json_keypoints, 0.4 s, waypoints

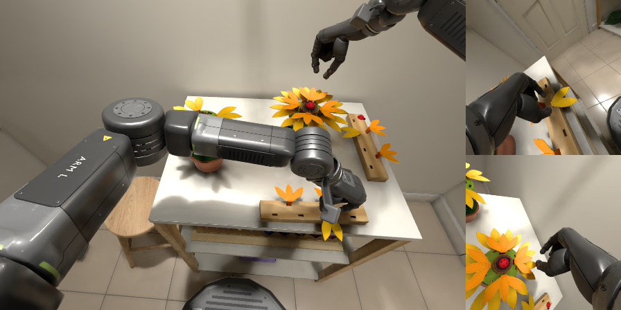R 622 -179 1049, 0 0 -100, 77 64 0, 7, tips 15 31 124, 16 62 126, 7 44 74, -10 40 66, -21 39 59. L 331 -215 865, 0 0 -100, -5 100 0, 13, tips 15 -27 125, 15 -67 125, 6 -44 74, -10 -41 66, -22 -39 59. Base. Head 5 49. Camera 96 4 1359, 61 5 -79, 8 -100 -1
{"right": {"points": [621.6, -179.4, 1168.6, 611.9, -187.7, 1048.6, 632.4, -170.5, 1048.7], "thumb": [14.8, 31.3, 124.4], "index": [15.6, 62.1, 125.6], "middle": [6.6, 44.1, 74.3], "ring": [-9.8, 40.2, 65.9], "little": [-21.2, 39.5, 59.2]}, "left": {"points": [331.2, -215.1, 985.4, 330.1, -198.5, 865.4, 331.9, -231.7, 865.4], "thumb": [14.7, -27.1, 124.6], "index": [15.4, -66.7, 125.4], "middle": [6.5, -44.0, 74.0], "ring": [-9.7, -40.7, 66.1], "little": [-21.6, -39.4, 59.2]}, "base": [0.0, 0.0, 0.000], "head": [0.082, 0.861]}

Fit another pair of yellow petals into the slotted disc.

{"right": {"points": [621.6, -179.5, 1168.6, 611.8, -187.8, 1048.5, 632.4, -170.5, 1048.7], "thumb": [14.9, 31.1, 124.5], "index": [14.7, 62.3, 125.6], "middle": [6.6, 44.0, 74.4], "ring": [-9.9, 40.2, 65.3], "little": [-21.0, 39.5, 59.2]}, "left": {"points": [330.6, -215.2, 961.9, 329.5, -198.4, 841.9, 331.0, -231.7, 841.9], "thumb": [14.9, -27.0, 124.6], "index": [14.4, -67.0, 125.5], "middle": [6.4, -43.9, 73.5], "ring": [-9.7, -40.8, 66.2], "little": [-21.4, -39.4, 58.7]}, "base": [0.0, 0.1, 0.000]}
